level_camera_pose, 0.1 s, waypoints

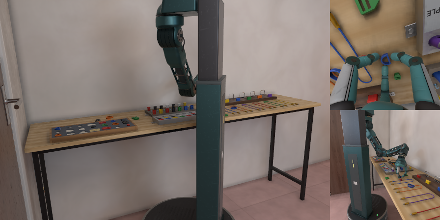R 311 411 1669, 0 100 0, -91 0 41, 33, tips 0 -25 152, 22 12 152, -21 12 152. Base. Camera 426, -1 24 97, 100 3 0
R578603667500600500409500541033t500500500i500500500m500500500 B500500500

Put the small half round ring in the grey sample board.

R578603667500600500409500541024t500505500i496498500m504498500
